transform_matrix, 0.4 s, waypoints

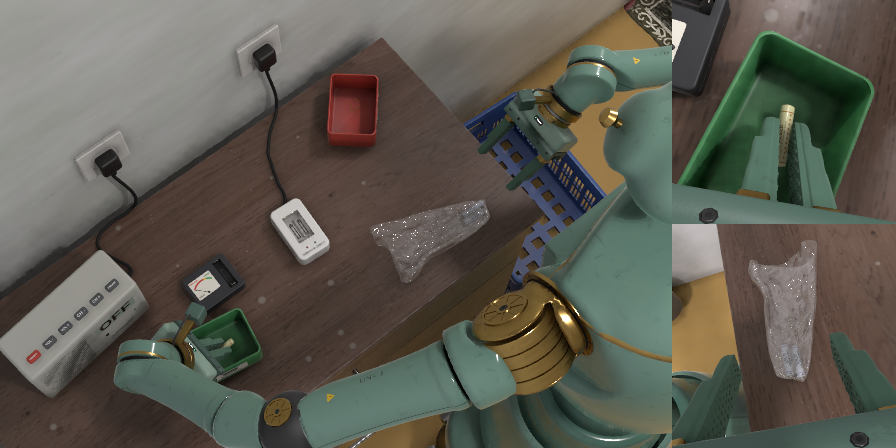R 347 -17 902, 6 72 -69, 100 -8 0, 66. L 410 509 795, 3 -55 -84, -100 -7 1, 9. Camera -104 618 2502, 31 -21 -93, -61 -79 -2
right matrix: 0.059 0.996 0.059 0.347 0.691 -0.084 0.718 -0.017 0.720 -0.002 -0.694 0.902; gripper: 0.066
left matrix: 0.061 -0.998 0.032 0.410 -0.835 -0.068 -0.546 0.509 0.547 0.007 -0.837 0.795; gripper: 0.009

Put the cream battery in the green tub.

right matrix: 0.059 0.997 0.059 0.347 0.691 -0.084 0.718 -0.017 0.721 -0.002 -0.693 0.902
left matrix: 0.059 -0.998 0.032 0.411 -0.835 -0.067 -0.546 0.509 0.547 0.006 -0.837 0.781; gripper: 0.019
